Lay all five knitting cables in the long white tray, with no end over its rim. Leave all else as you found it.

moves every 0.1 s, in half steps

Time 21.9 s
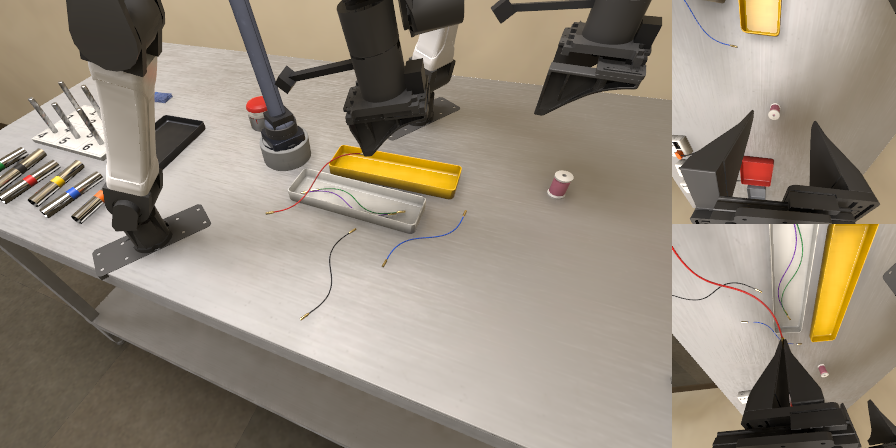C548 R504585359523597510523485596002 L572583377503600500547498588075

R561500513510642513500
R551504508504620510500
R538504504503594508500
R521504499500566506500
hold
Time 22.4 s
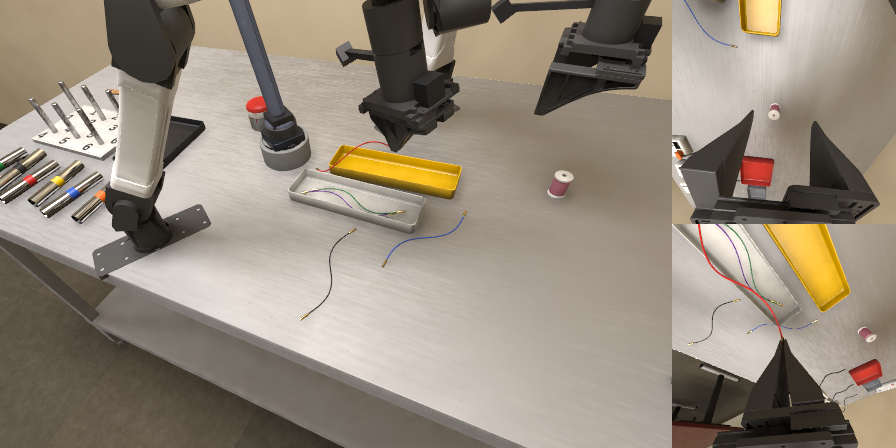C548 R514585361521598499579483559002 L572583377503600500547498588075

hold
hold
hold
hold
hold
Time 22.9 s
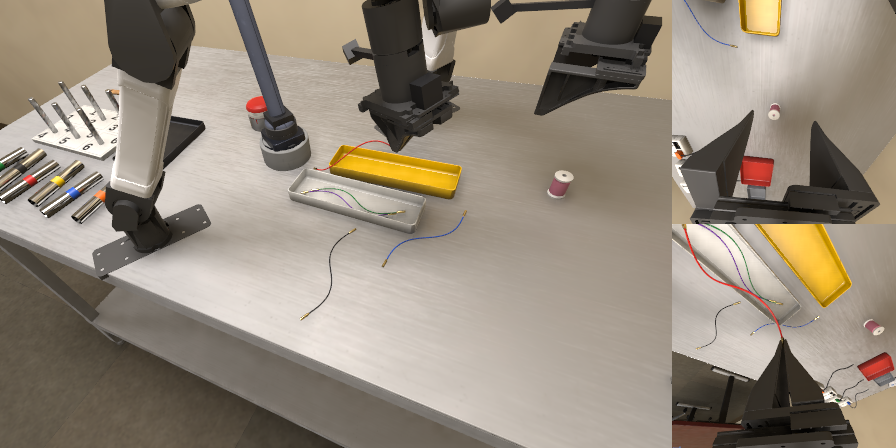C548 R514585361521598498582484554002 L572583377503600500547498588075

hold
hold
hold
hold
hold
R499504499
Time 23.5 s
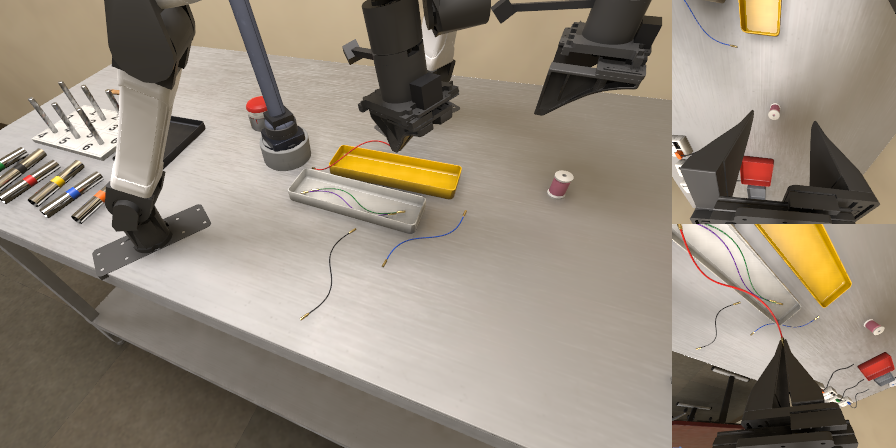C548 R514585361521598498583484554002 L572583377503600500547498588075

R499508499
R501524496499502504500
R506544494497502506500
R513572493497502508500
R517596491497502508500
R518610490497502508500
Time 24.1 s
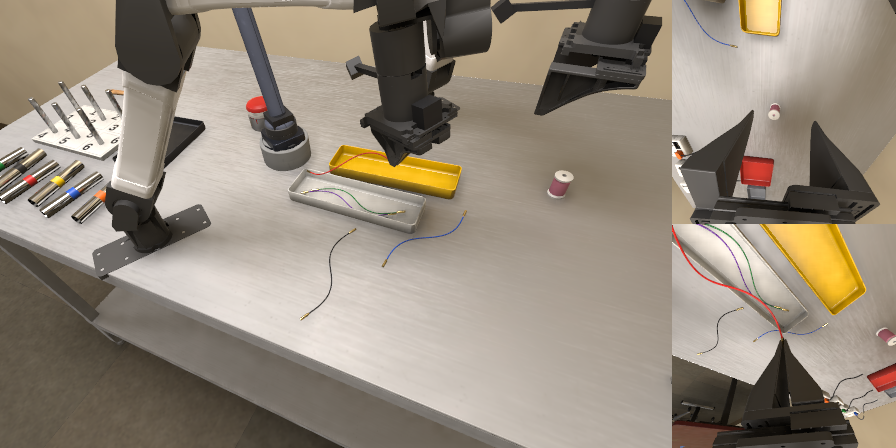C548 R513594360515599498584489554002 L572583377503600500547498588075

R520616489497502506500
R521608490497502503500
R523594491497502500500
R523574494496502499500
R520558497
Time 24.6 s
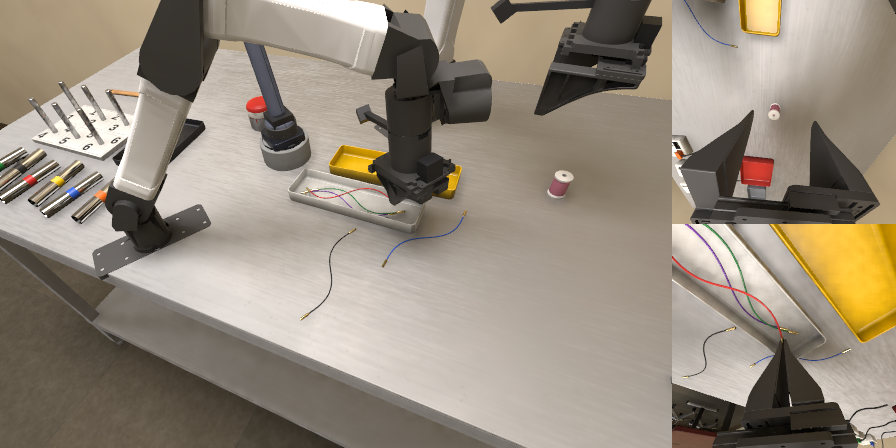C548 R514611360508600497585495553002 L572583377503600500547498588075

R517540497497500497500
R513526496499502499511
hold
hold
R507504499
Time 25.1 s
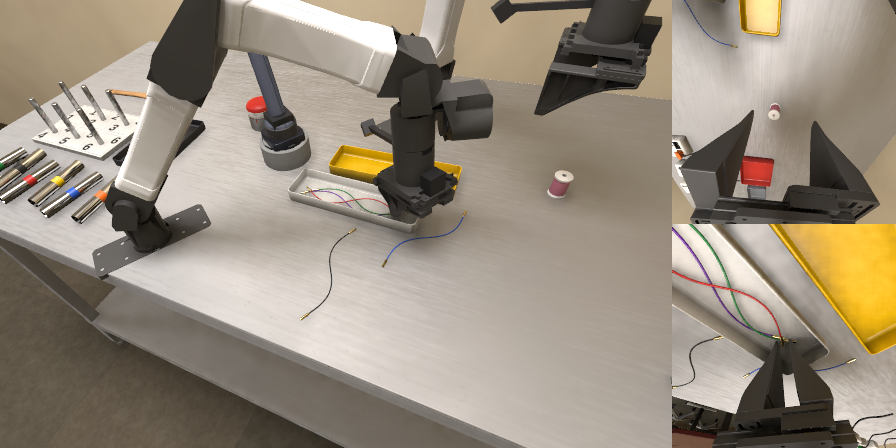C548 R515618359508600496584495553013 L572583377503600500547498588075

hold
hold
hold
hold
hold
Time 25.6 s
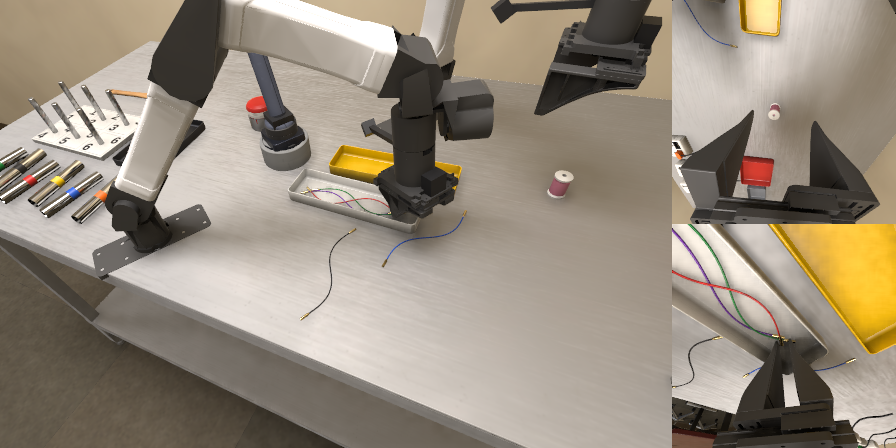C548 R516618359508600496584495553013 L572583377503600500547498588075

R504486499
R501468499
R499448496499504499500
R487436490499510501509
R469440472501526504500
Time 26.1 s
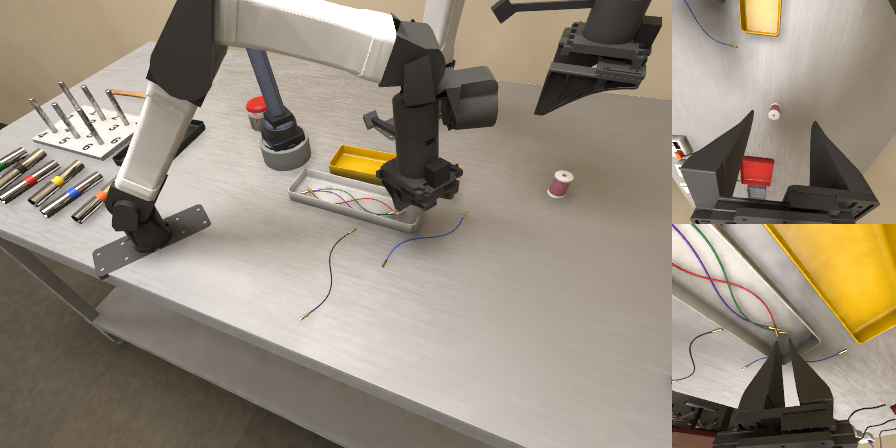C548 R517612359510599496585493553013 L572583377503600500547498588075

R449456452503546508500
R426478424507574513500
R411494405510596513500
R402500388514616511500
R399502380514628506500
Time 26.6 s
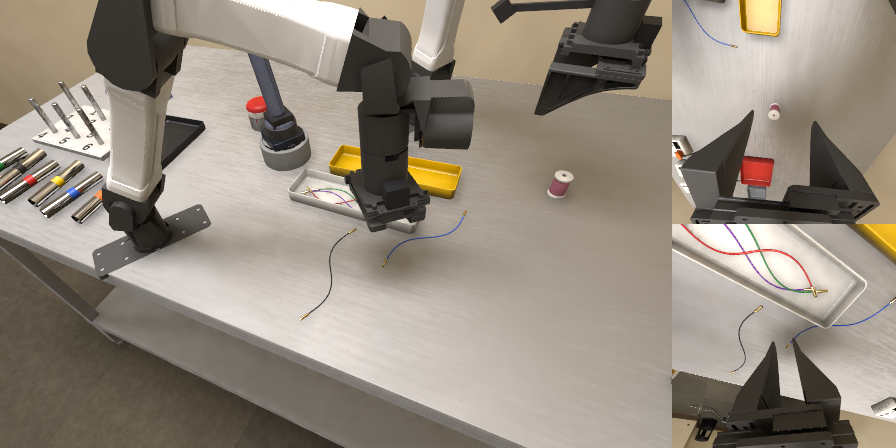C548 R503608344502600497599499516022 L572583377503600500547498588075

R402504377516634501500
R405506380514636497500
R415510390511626494500
R426514404510614493500
R446514421508594492500
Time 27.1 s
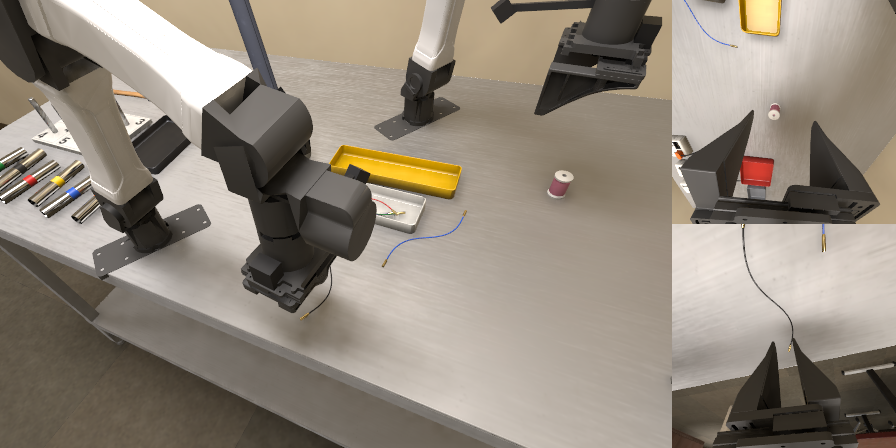C548 R484609324499600504585503448022 L572583377503600500547498588075

R466510441506572492500
R487504462503546492500
hold
hold
hold
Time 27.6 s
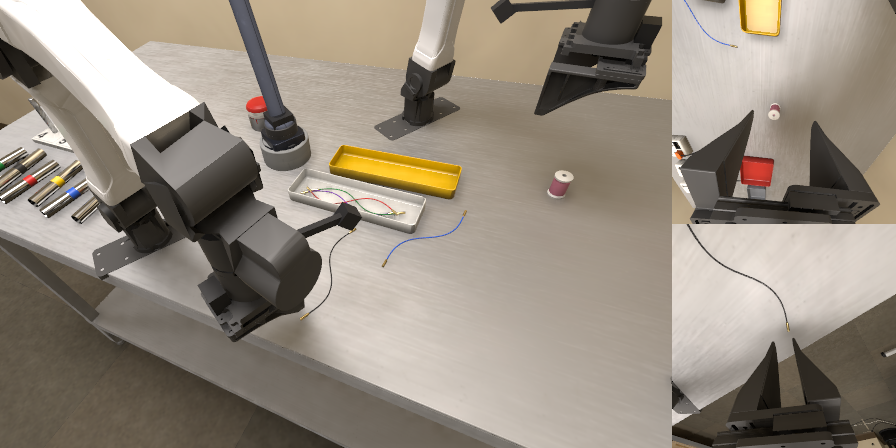C548 R476611314503600506561503420022 L572583377503600500547498588075

R510514499
R511532497
R513546496
R513550493500504497500
R514542491
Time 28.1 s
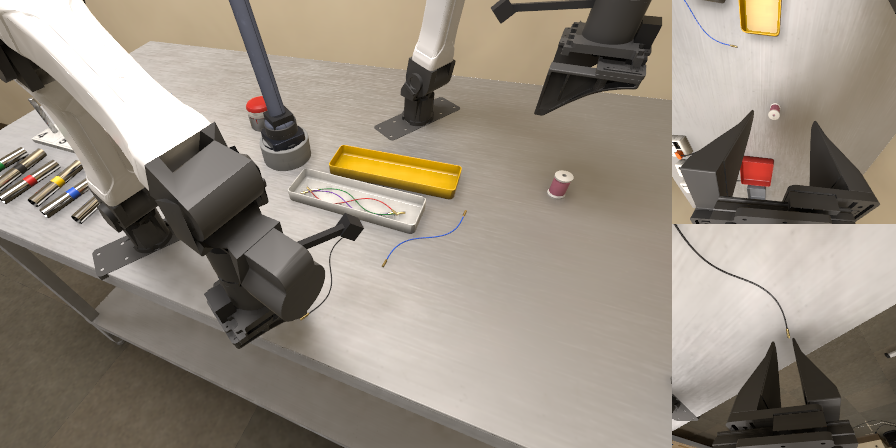C548 R477616314502600507560504420022 L572583377503600500547498588075

R514532491
R513524493
R511518494
hold
R508510497499502496478
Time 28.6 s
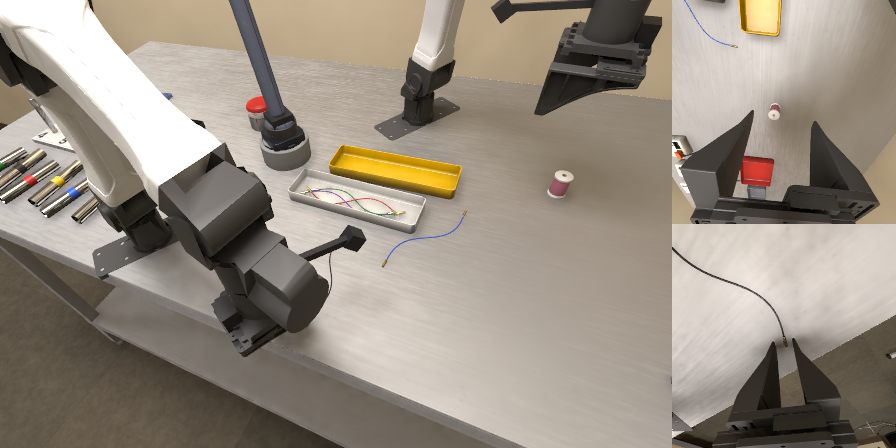C548 R477620314503600507559504419022 L572583377503600500547498588075

hold
hold
hold
hold
hold
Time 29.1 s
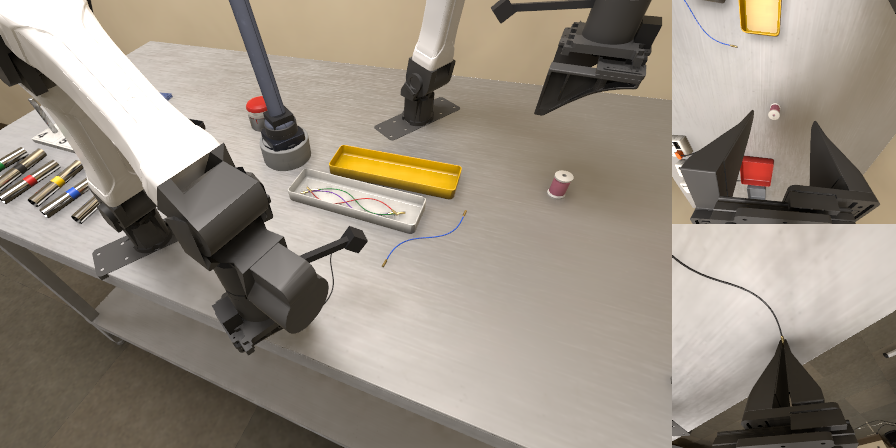C548 R478621313505600505559502419002 L572583377503600500547498588075

R503476503
R503438503
R503392503
R500360506501498501500
R497362525504488504500
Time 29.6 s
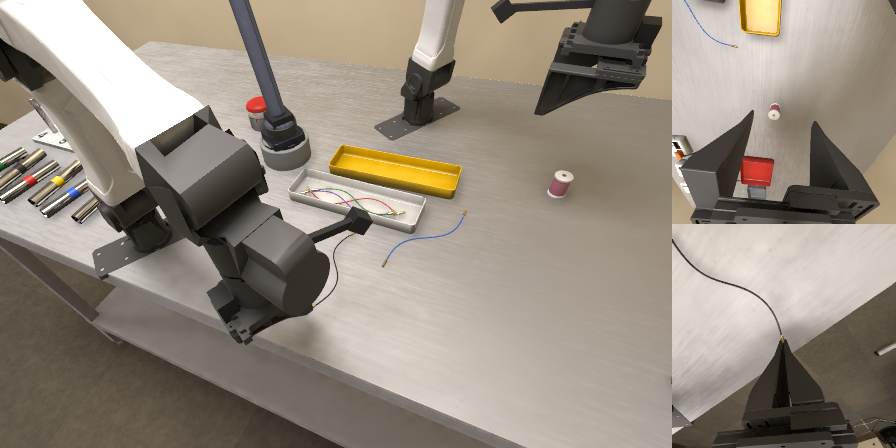C548 R481611311508600502559497419002 L572583377503600500547498588075

R500378548506472508500
R514398582501444510500
R533412609496416507500
R553430634487390501500
R565444647484370496500
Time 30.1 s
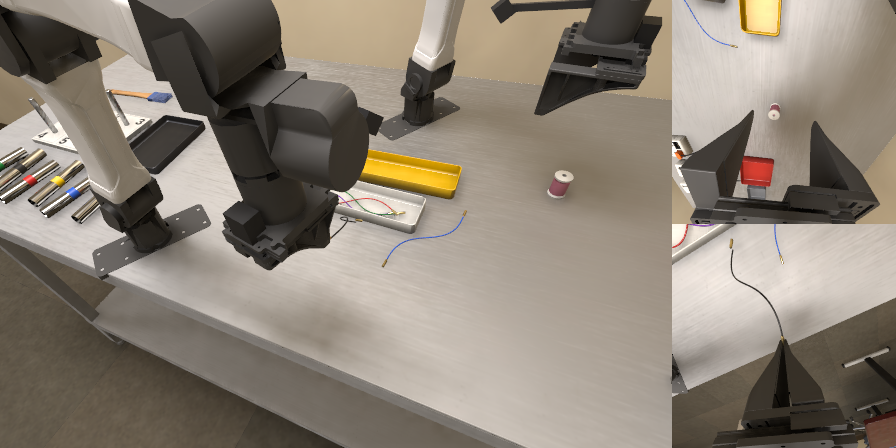C548 R490587323510599501581492442002 L572583377503600500547498588075

R575462654482356490500
R582478653483350486500
R579492638483354483500
R574500622487366482500
R560504596491390483500
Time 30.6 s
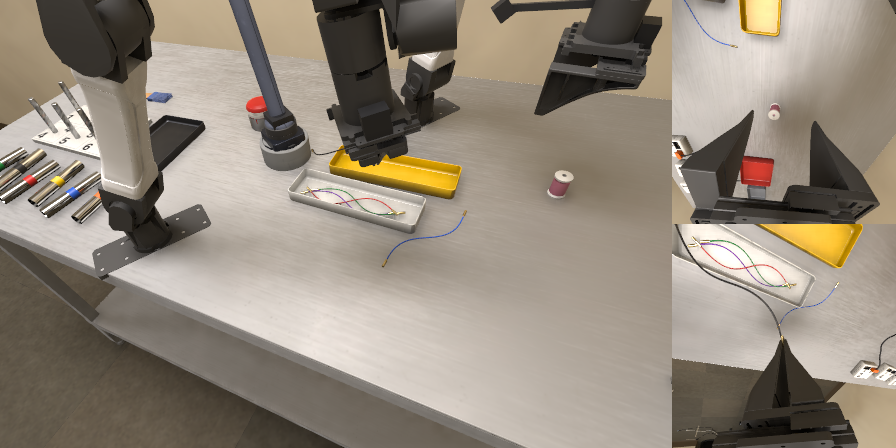C548 R507582351519598503596481522002 L572583377503600500547498588075

R544504572494414486500
R524504544499442490500
R511502523
hold
hold
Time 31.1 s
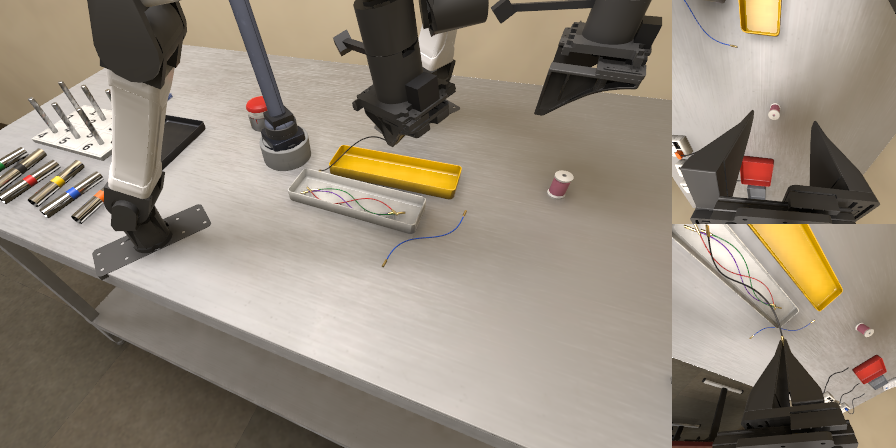C548 R512582360523597508580476555002 L572583377503600500547498588075

hold
hold
hold
hold
hold
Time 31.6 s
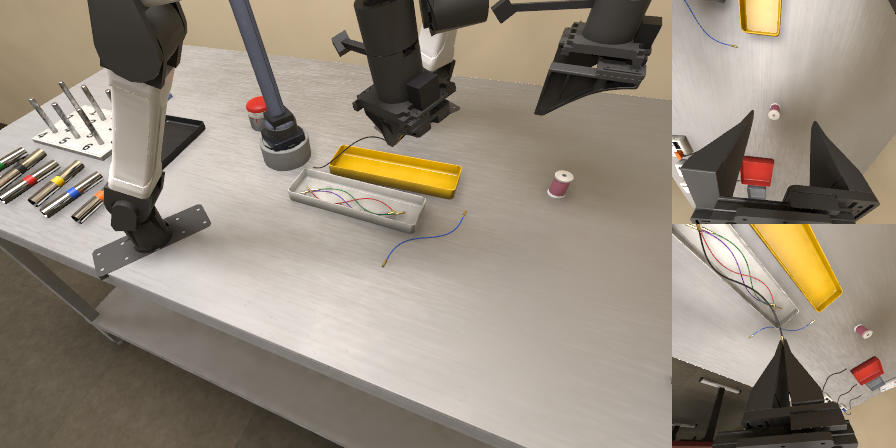C548 R512582360523597508579476556002 L572583377503600500547498588075

hold
hold
hold
hold
R506502503
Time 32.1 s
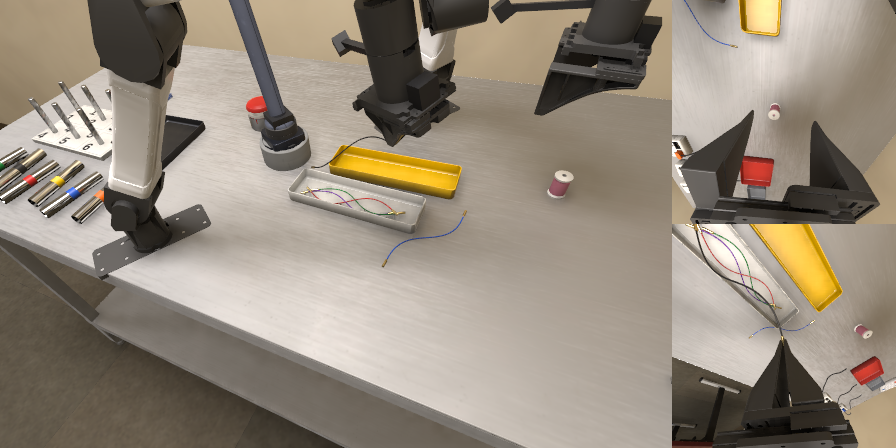C548 R512582360523597508579476556002 L572583377503600500547498588075

R507504501500498500500
R510508501
R510512501
R511522500500498503500
R516534499500498506500
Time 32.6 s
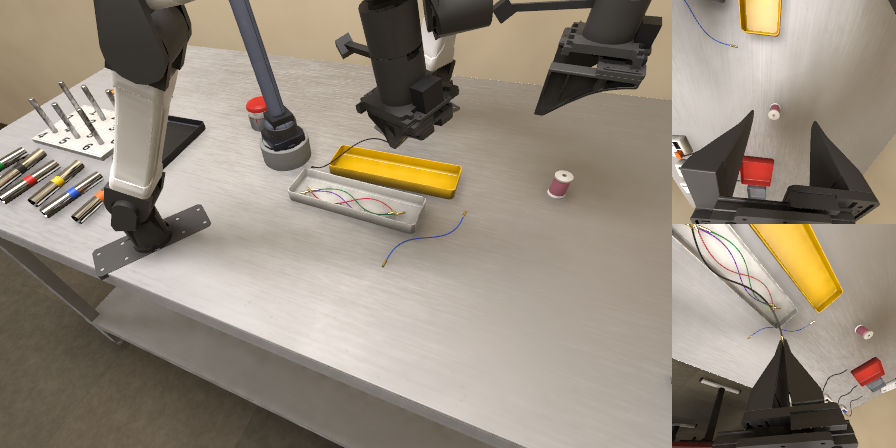C548 R513583361522597508579477557002 L572583377503600500547498588075

R520556494500498508500
R524576493499498513500
R523596491499498516500
R521608493497498517500
R518608493499498516500
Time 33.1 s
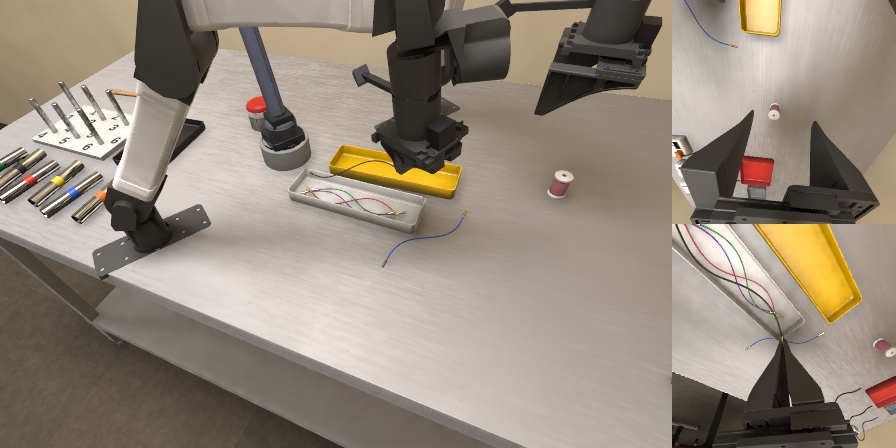C548 R516597360512599509581485557002 L572583377503600500547498588075

R514602494497498514500
R513588496497498511500
R510574496497498508500
R508558497497500506500
R507544496497500506500
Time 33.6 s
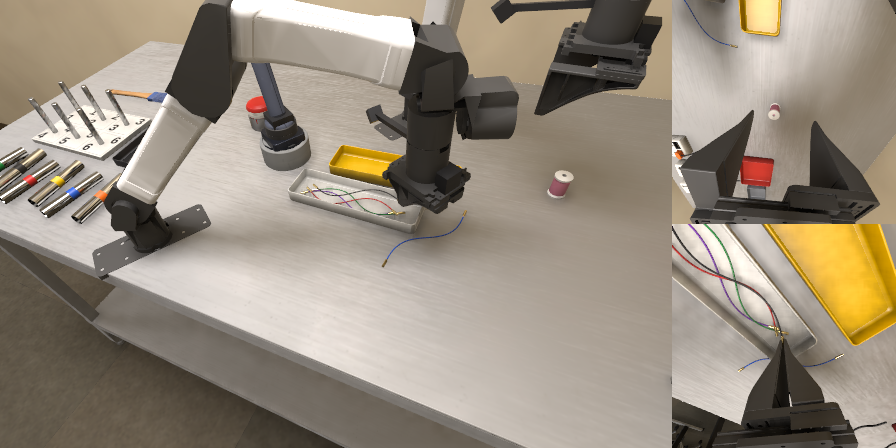C548 R517613360503600509582492557002 L572583377503600500547498588075

R506532497
R504522496499500501511
hold
hold
hold
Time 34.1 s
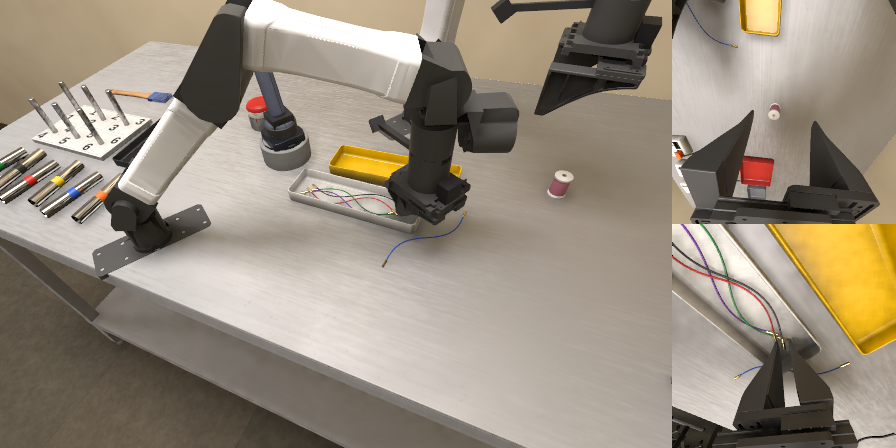C548 R518617360502600508582494557013 L572583377503600500547498588075

hold
hold
hold
R501488499
R500472497
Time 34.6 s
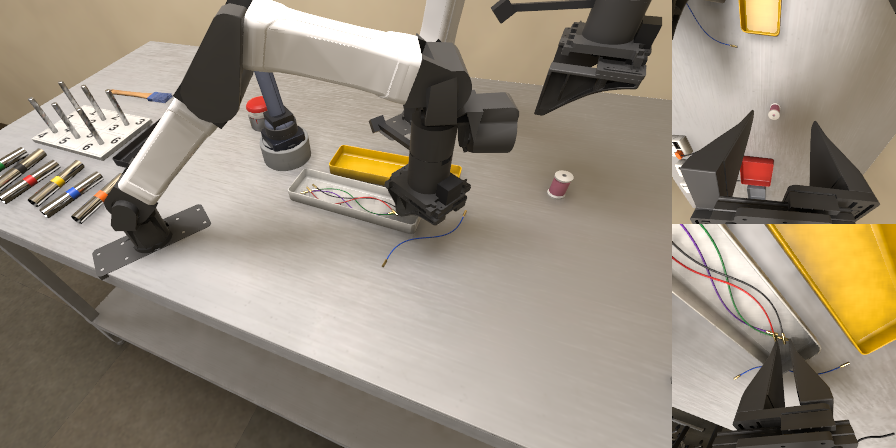C548 R518617360502600508582494557013 L572583377503600500547498588075

R499452493497504497500
R491442489499512499509
R482446470499536501500
R474458452501566507500
R466480429503600511500
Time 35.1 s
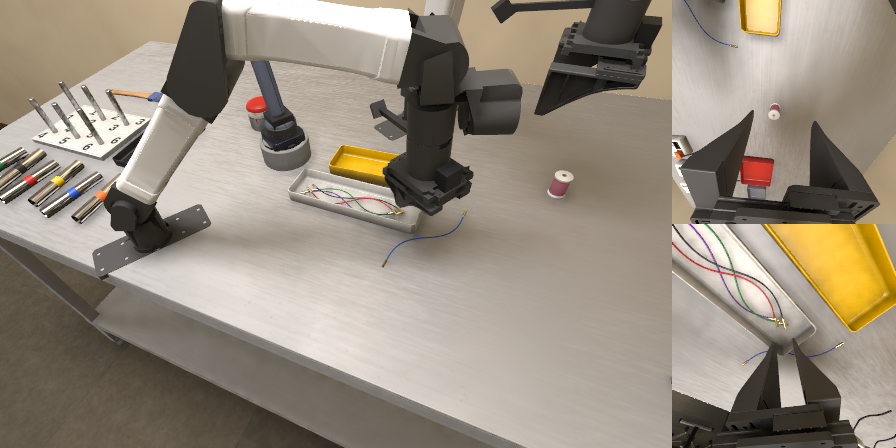C548 R517608356505600508587492548022 L572583377503600500547498588075

R462498414503626514500
R463510407503640514500
R473516405500642508500
R486516418499626504500
R497514435497602500500
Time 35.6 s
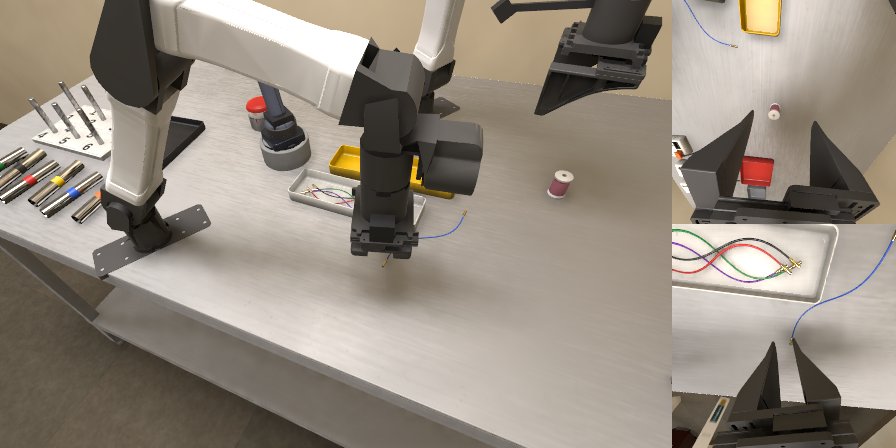C548 R507610340499600508597503477022 L572583377503600500547498588075

R507508456497570497500
hold
hold
hold
R497472469499516499508 L493502496500512500460
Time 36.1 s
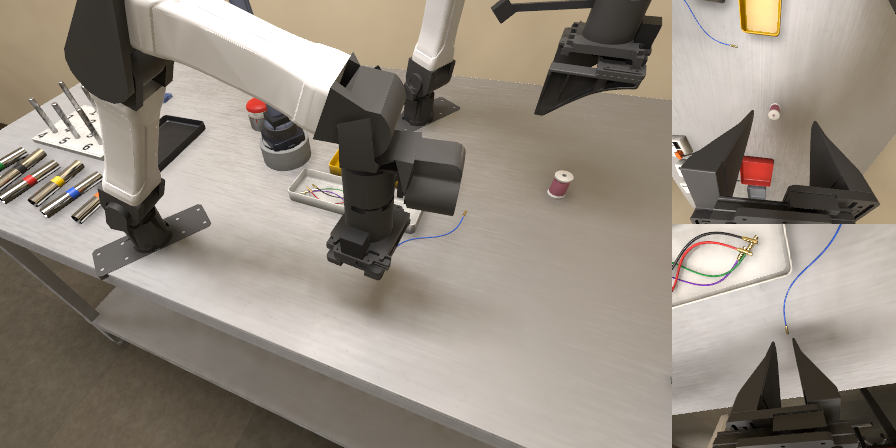C548 R507611335502600508587502450022 L572583377503600500547498588075

R484446436499524499500 L484504487500528500460
R467422391499536496500 L469516475500558500460
R450416363497544494500 L455530463503586500471
R440432364499544496500 L442548453503614500500
R445452383499538496500 L435564446501634499500
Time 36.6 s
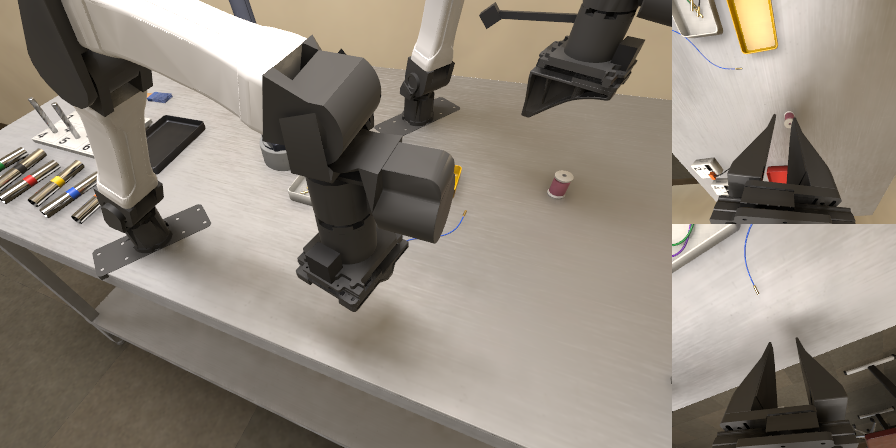C548 R504601318508600504577497436030 L566585374502600501568498574022

R459472422 L431582439500648497500
R476484462501514499500 L428598434497654497500
L433602431496648499500
R496494501 L442600431493636499500
L456584439492612497500
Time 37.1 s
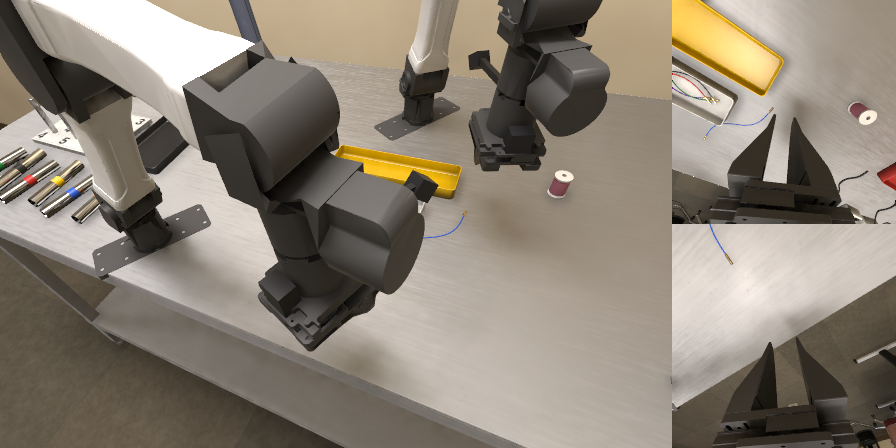C548 R498596305510600502567495426030 L550600366502600504600499498022

L470566448492588497500
L486542460492558497500
hold
hold
hold
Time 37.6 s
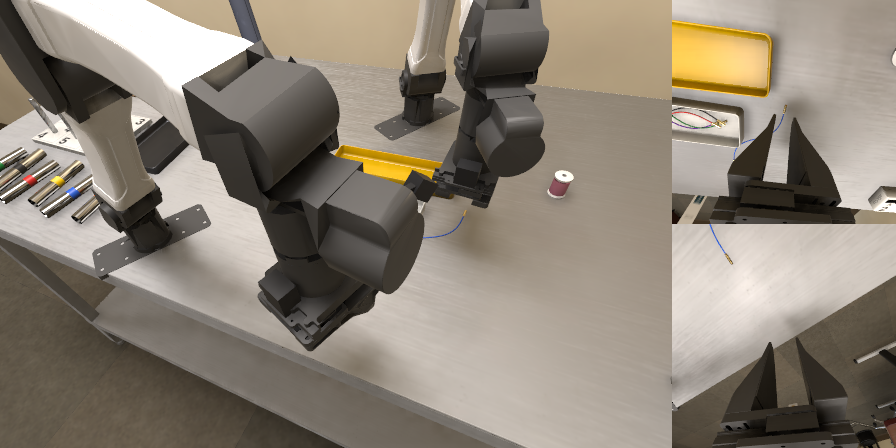C548 R498596305510600502567495426030 L544610359502600500589498454022

L503522489499506499500
L501538487
L500552486
L499554482497504500500
L500546483
